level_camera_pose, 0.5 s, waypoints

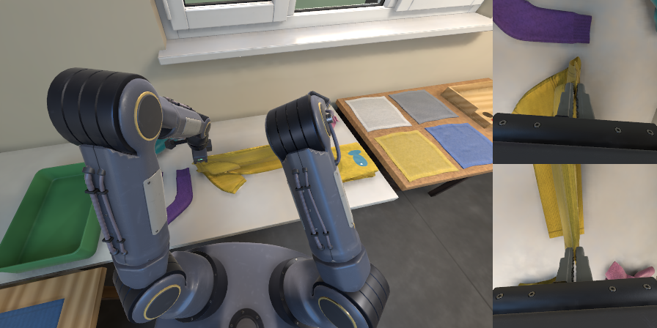R 204 592 528, -4 98 21, -22 -21 95, 3. L -182 596 442, -16 97 17, -22 -21 95, 4. Base. Head 3 55. Camera 728, 0 82 57, 100 0 0
R551648382496598521478479595003 L454649361484597517478479595004 B500500500 E500500

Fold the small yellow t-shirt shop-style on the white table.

R549641390498600509473491596000 L454641364486599504473492596006
